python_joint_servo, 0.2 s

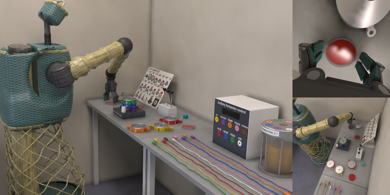R joints 110 -11 56 87 -64 -56 67, 627 311 23, 0 -1 -100, 29 -96 1, 99. Torso joints 570. Base. Camera -618 -2487 780, 48 85 -23, 87 -49 2
arm.servo_j([1.915, -0.198, 0.982, 1.512, -1.115, -0.986, 1.167])
arm.gripper.move(0.099)
torso.move(0.570)
base.move(0.000, 0.000, 0.000)

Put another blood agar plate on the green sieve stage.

arm.servo_j([1.900, -0.195, 0.987, 1.512, -1.137, -0.988, 1.178])
torso.move(0.572)
